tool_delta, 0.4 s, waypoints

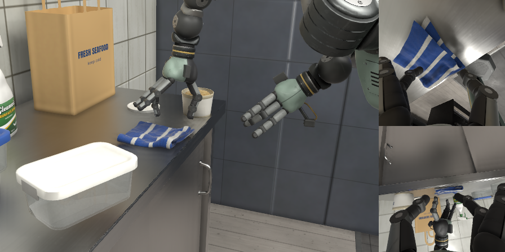R 169 351 1019, -76 63 15, -26 -9 -96, 50, tips 0 -34 145, 23 103 129, 0 33 147, -23 103 129. L -29 359 1081, -12 98 -13, 93 16 33, 76, tips 0 47 146, 23 -100 131, 0 -46 147, -23 -101 130. Camera 423, 1 35 94, 100 -3 0

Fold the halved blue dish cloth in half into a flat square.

R500500500500499500501t500500500i500500500m500500500r500499500 L514496501494502534516t500508500i500497497m500492500r500499498
